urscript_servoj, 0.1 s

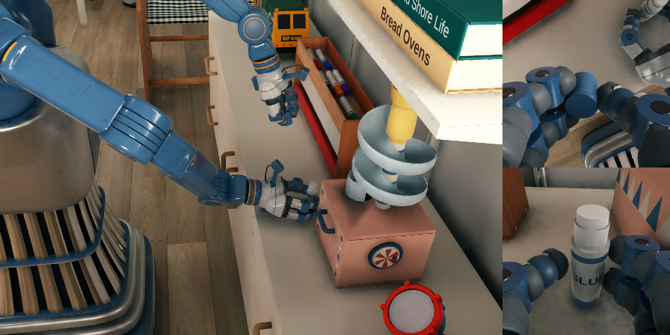R joints 37 95 24 75 151 62 -126, 658 -214 42, 98 -7 -18, -7 -100 0, 27, tips 0 -25 116, 15 25 117, -15 25 117. L joints -40 75 -35 70 28 30 68, 617 -83 194, 33 -14 -93, -45 -89 -3, 11, tips 0 18 115, 16 -17 117, -15 -16 117. Torso joints 51. Camera 372 -1106 805, 14 80 -59, 99 -15 3
servoj([0.6427, 1.6544, 0.4134, 1.3132, 2.6439, 1.0777, -2.2060]) # right
rq_move(195) # right
set_thumb([0.000, -0.025, 0.116]) # right
set_index([0.015, 0.025, 0.117]) # right
set_middle([-0.015, 0.025, 0.117]) # right
servoj([-0.6994, 1.3031, -0.6135, 1.2240, 0.4951, 0.5256, 1.1939]) # left
rq_move(229) # left
set_thumb([0.000, 0.018, 0.115]) # left
set_index([0.016, -0.017, 0.117]) # left
set_middle([-0.015, -0.016, 0.117]) # left
set_torso([0.051])

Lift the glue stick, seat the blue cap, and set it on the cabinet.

rq_move(238) # right
set_thumb([0.000, -0.020, 0.116]) # right
set_index([0.015, 0.019, 0.117]) # right
set_middle([-0.015, 0.020, 0.117]) # right
rq_move(255) # left
set_thumb([0.000, 0.014, 0.114]) # left
set_index([0.012, -0.013, 0.115]) # left
set_middle([-0.012, -0.012, 0.115]) # left
